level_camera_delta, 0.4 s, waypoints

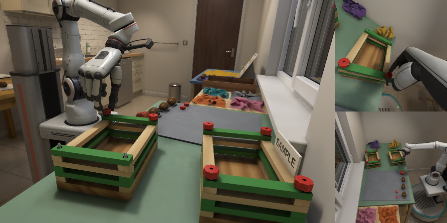R -194 214 649, 0 100 -1, -45 -1 -89, 12, tips 21 44 176, 22 91 178, 9 63 99, -14 59 88, -31 58 79. Base. Camera 347, 1 32 95, 100 -4 0

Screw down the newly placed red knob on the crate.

R500500500500500500494t481506500i518496500m500500499r500500500l501500499 B500500500
